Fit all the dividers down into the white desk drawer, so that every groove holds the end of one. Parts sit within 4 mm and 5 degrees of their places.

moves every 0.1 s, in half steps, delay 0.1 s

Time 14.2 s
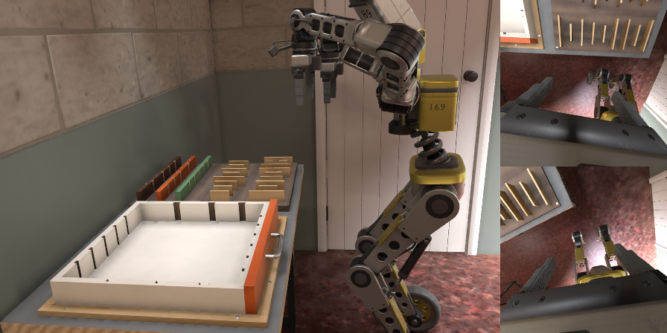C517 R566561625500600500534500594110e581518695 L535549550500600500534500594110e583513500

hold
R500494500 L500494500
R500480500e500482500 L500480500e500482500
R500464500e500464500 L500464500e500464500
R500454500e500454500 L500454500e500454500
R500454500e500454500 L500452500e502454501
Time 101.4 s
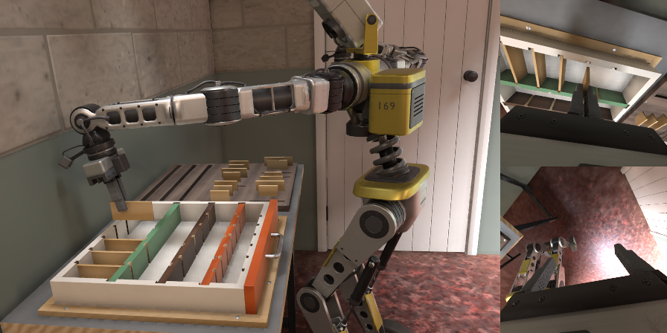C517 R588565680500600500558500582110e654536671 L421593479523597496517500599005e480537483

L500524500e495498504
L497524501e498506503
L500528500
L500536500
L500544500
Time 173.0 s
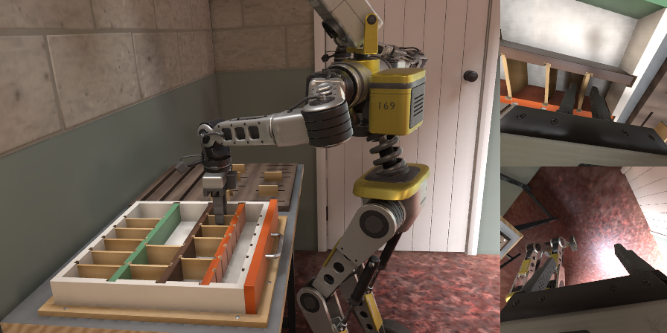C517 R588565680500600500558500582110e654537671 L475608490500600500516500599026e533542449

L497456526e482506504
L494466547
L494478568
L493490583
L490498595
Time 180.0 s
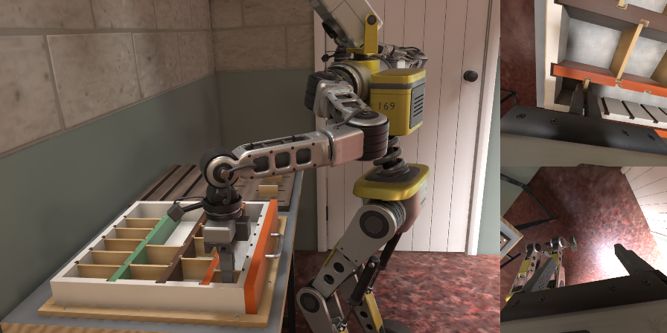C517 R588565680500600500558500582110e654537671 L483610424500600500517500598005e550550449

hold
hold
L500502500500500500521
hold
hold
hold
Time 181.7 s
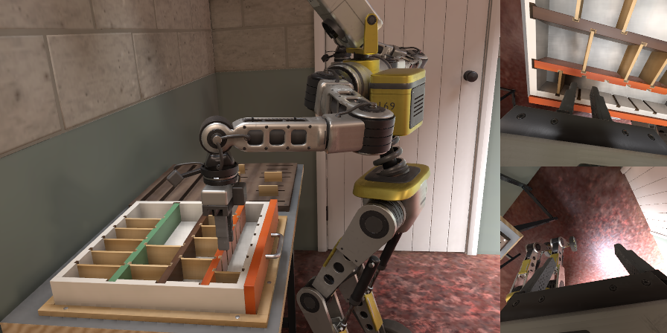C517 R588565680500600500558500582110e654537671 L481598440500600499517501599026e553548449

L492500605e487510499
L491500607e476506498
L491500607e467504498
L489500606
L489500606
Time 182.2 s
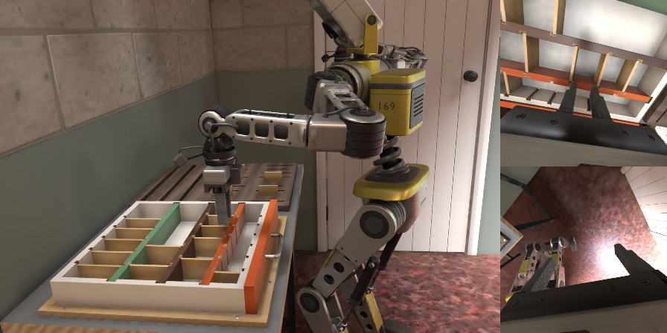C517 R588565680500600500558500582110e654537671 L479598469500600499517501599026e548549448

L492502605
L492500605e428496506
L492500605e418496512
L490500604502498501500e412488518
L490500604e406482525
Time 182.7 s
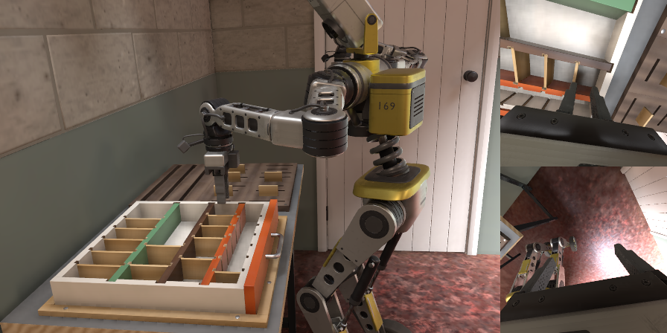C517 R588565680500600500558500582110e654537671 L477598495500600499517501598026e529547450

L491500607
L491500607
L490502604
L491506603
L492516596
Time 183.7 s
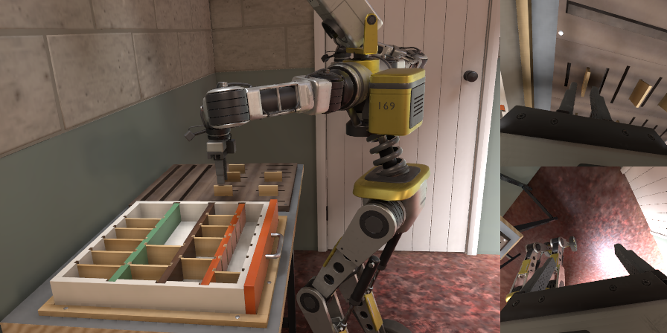C517 R588565680500600500558500582110e654537671 L472603547500600499516501599026e484537477

hold
hold
L500514500
L500528500
L500534500
L500530500e499500506
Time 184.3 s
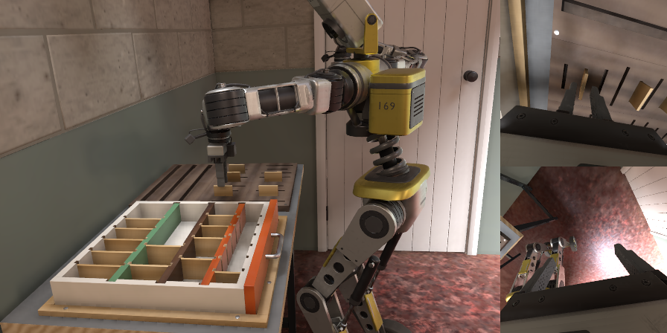C517 R588565680500600500558500582110e654537671 L472606548500600500516500599026e484538478

L501522498e498496503
L500510500
L500504500
hold
hold
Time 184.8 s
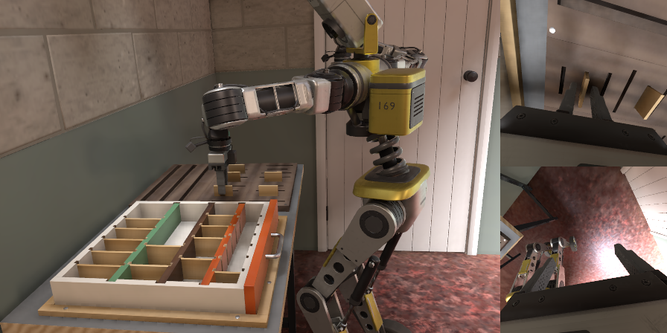C517 R588565680500600500558500582110e654537671 L472611548500600500516500599026e483538479

L500500500500500500474
hold
hold
hold
L500498500
L500490500
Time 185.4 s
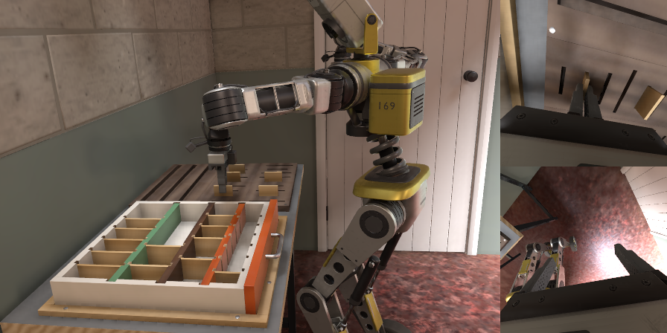C517 R588565680500600500558500582110e654537671 L472611548500600500516500599005e483538479

L500478500
L500462500
L500448496
L501436482
L505432462
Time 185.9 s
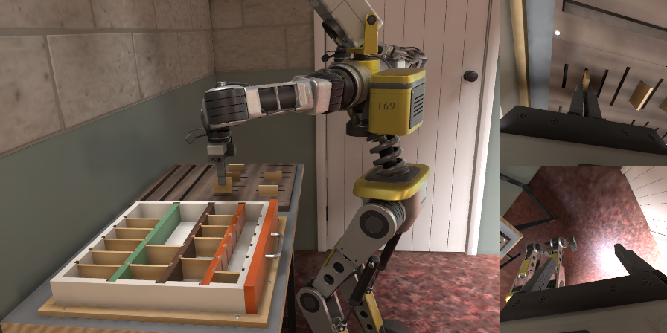C517 R588565680500600500558500582110e654537671 L472603547499600500516500599005e484537477

L509446434
L510466412
L510484400
L511496394
L512500392e605540444
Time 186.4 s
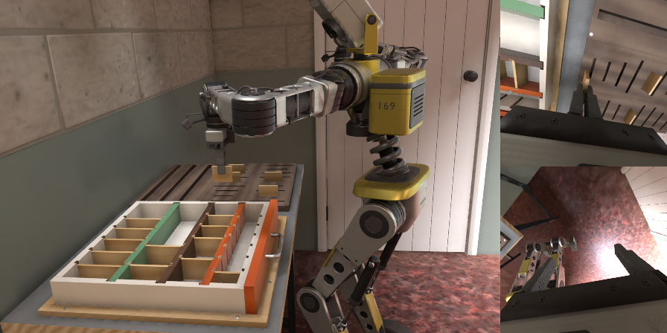C517 R588565680500600500558500582110e654537671 L474591531499600501516500599005e501540461

L511502394e601540458
L511502394e600534469
L512500392498500499500e595514477
L513500395e593496481
L511500394e582480488
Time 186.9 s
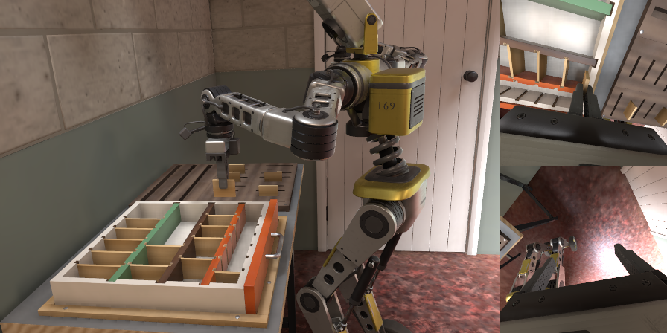C517 R588565680500600500558500582110e654537671 L478591499500600501516499599005e529549450

L511500394e577480493
L512500392e564492499
L512500392e551502503
L511500394e544502504
L511500394500502500500e535498503
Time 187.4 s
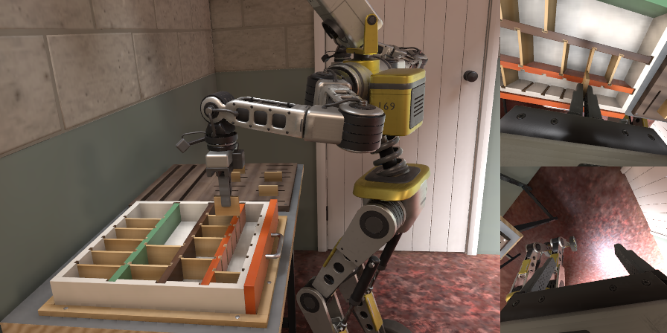C517 R588565680500600500558500582110e654537671 L481591470500600500516500599005e549546448

L511502394e526498503
L511502398e515496502
L509504409e506500501
L507508433e500500500
L505510459
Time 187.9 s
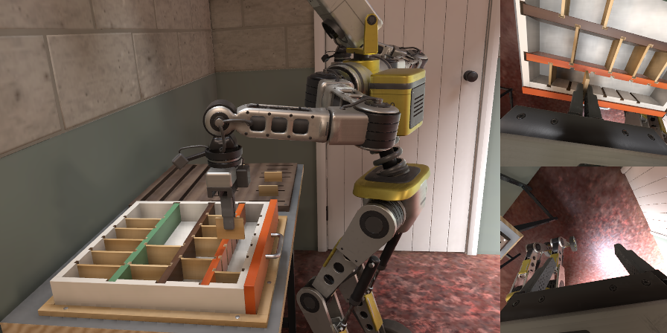C517 R588565680500600500558500582110e654537671 L484592442500600501517499598005e555546449

L501506482
L500502496
hold
hold
L500512500
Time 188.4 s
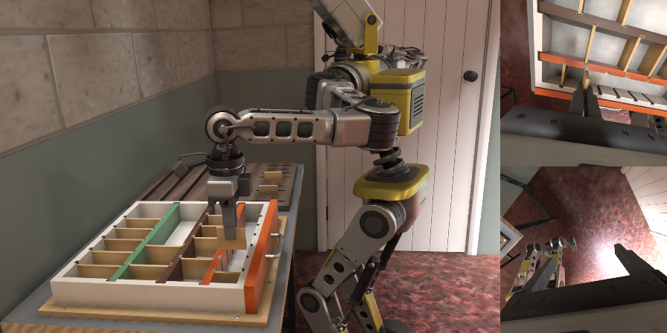C517 R588565680500600500558500582110e654537671 L484593436500600500517500598005e555546449

L502522501
L500526500
L499526502
L499532502
L500540500
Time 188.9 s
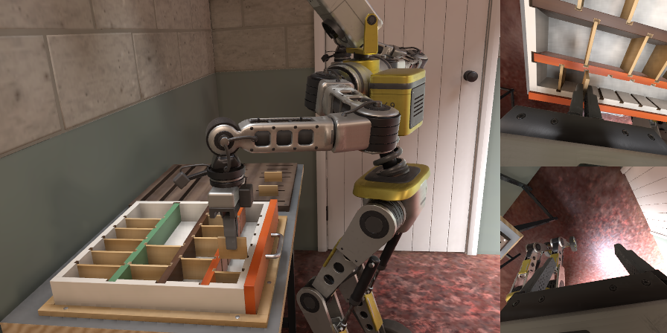C517 R588565680500600500558500582110e654537671 L485599436500600500517500598005e555547449

L501544498
L500544500
L500534500e501516503
L500522500
hold
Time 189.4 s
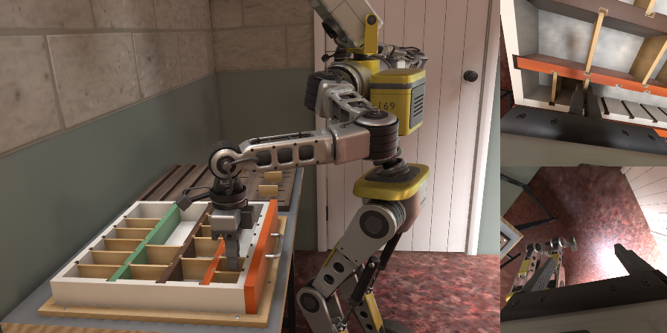C517 R588565680500600500558500582110e654537671 L485610436500600500517500599005e555550449

hold
hold
L500502500500500500521
hold
hold
hold
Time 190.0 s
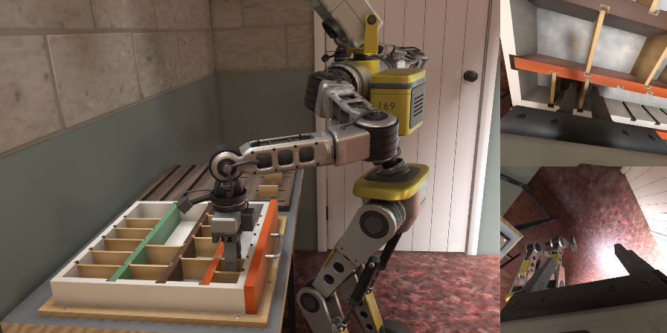C517 R588565680500600500558500582110e654537671 L485611436500600500517500598026e555551450

hold
L500492500
L500482500
L500470500
L500460504
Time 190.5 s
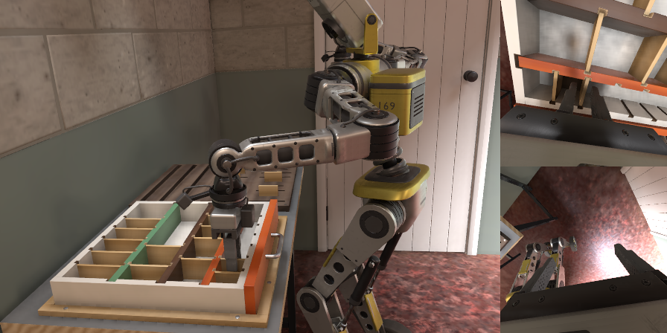C517 R588565680500600500558500582110e654537671 L485608436500600500517500599026e555550449

L502454524499500497500
L506456551498500495500
L507470577498500492500e498494499
L508488596499500493500e491502500
L508498605499500493500e486486497
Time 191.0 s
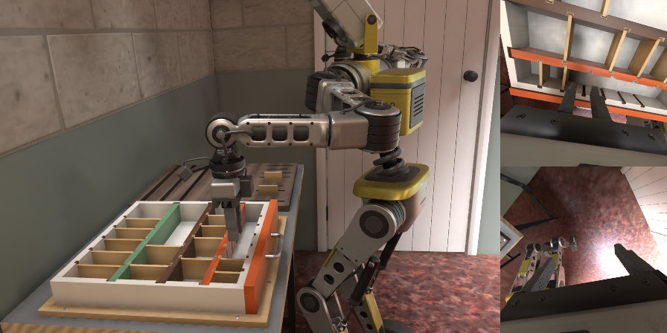C517 R588565680500600500558500582110e654537671 L486598449504600499517501598026e556547449

L510500606499498493500e478468495
L509500608499498493500e469480494
L509500608501500494500
L508500605502500492500
L508500605500500491500
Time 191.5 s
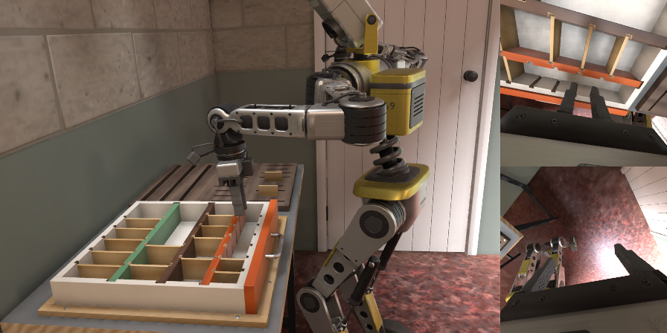C517 R588565680500600500558500582110e654537671 L488598476510600498517501599026e549543448

L510500606499500493500e423500503
L511500607499500493500e413504509
L512500605499500493500e404502515
L515500605499498493500
L519500605501498494500
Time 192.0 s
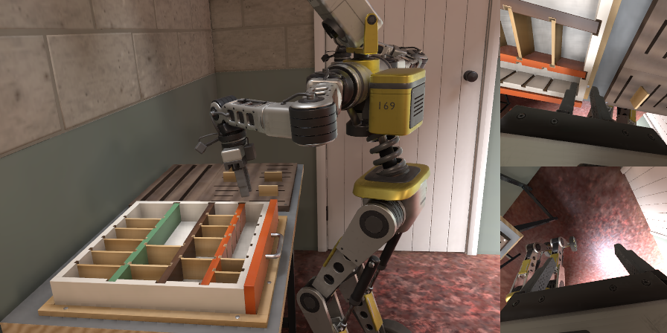C517 R588565680500600500558500582110e654537671 L492598507517598496517501599026e526542450

L526500601500500491500
L536500587500500491500
L546504574501498494500
L548516570501498494500
L542526569499500493500
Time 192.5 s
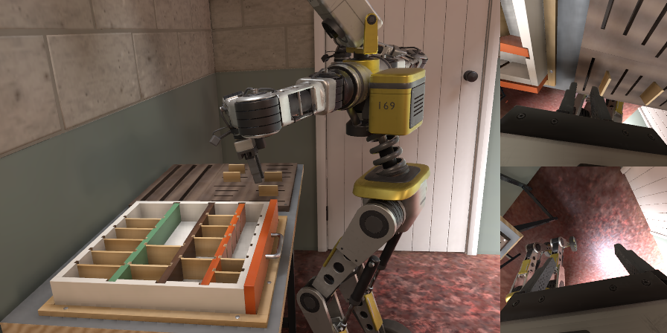C517 R588565680500600500558500582110e654537671 L500598530523597496516500599026e501539461

L527526554499500493500
L513518535499500493500
L505510516
hold
hold
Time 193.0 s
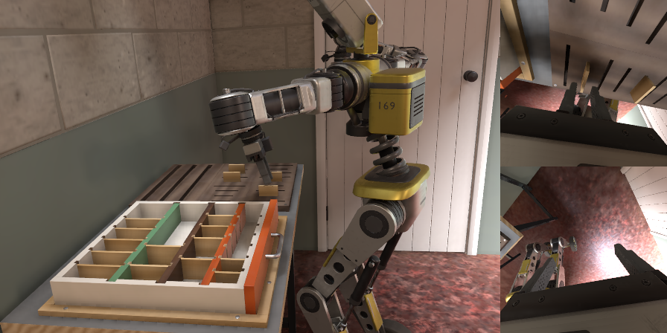C517 R588565680500600500558500582110e654537671 L507603542529596495517501599026e487540474

hold
hold
L498514499
L498526499
L500532500
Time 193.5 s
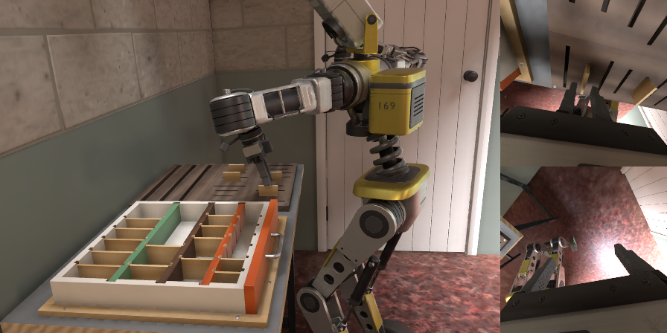C517 R588565680500600500558500582110e654537671 L506604542529596495517500599026e487540474

L500530500
L500522500
L500512500
hold
hold
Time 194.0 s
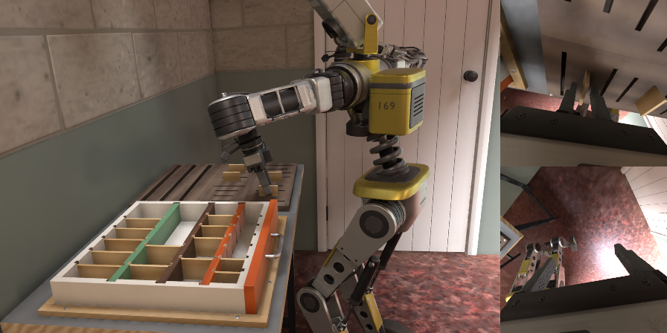C517 R588565680500600500558500582110e654537671 L506611542529596495517500599026e486542475

L500500500500498500474
hold
hold
hold
L500498500
L500490500
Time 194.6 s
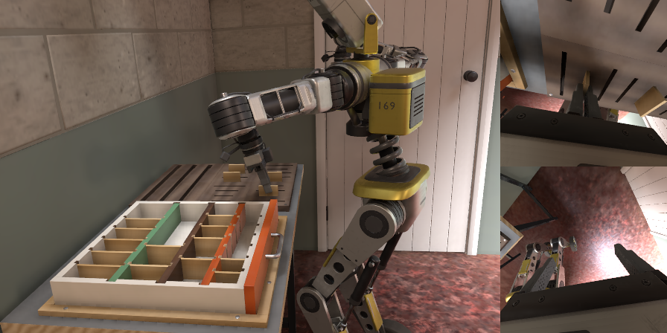C517 R588565680500600500558500582110e654537671 L506611542529596495516500599005e486542474

L500480500
L500462500
L499446497
L494432485
L488430473
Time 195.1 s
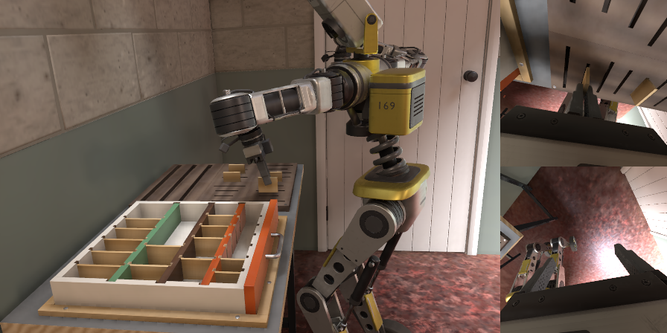C517 R588565680500600500558500582110e654537671 L506605542529596495516500599005e488540473

L478446462
L470468456
L468486434
Re502500501 L473496414500502500500e583514441
L477502398e597518444
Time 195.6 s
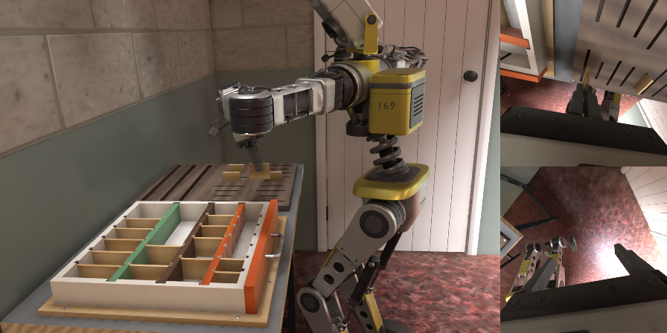C517 R588565680500600500558500582110e654537671 L500591530529596495516500599005e500539462

L480502393e602520452
Re498504503 L482502389e600506464
L483502390e592484471
Re500500500 L486500389e581462481
L484500388e573446488
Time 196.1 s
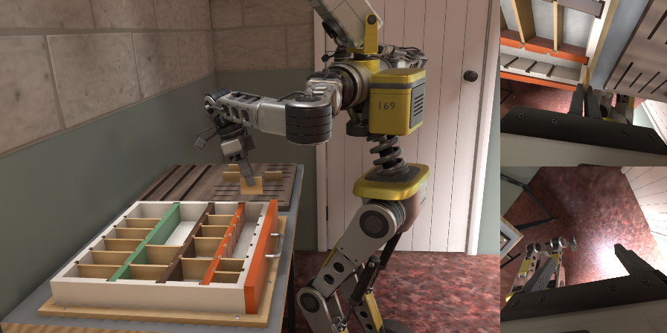C517 R588565680500600500558500582110e654537671 L495591501529596496516499599005e527541450

L484500388e560448495
L484500388e542448503
L484500388
L483500390
L485502395
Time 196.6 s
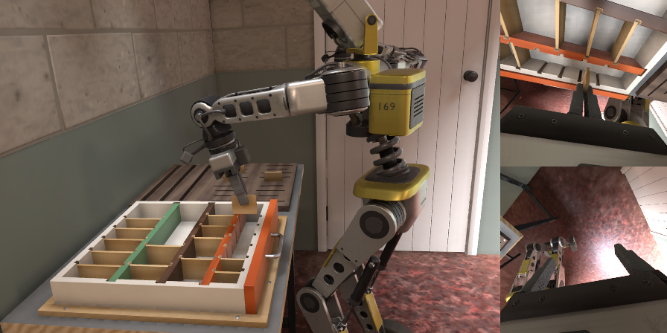C517 R588565680500600500558500582110e654538671 L491591471529596496516499599005e541528449

L487506404
L490510428500502500500
L492510457
L495508481
Le501508498
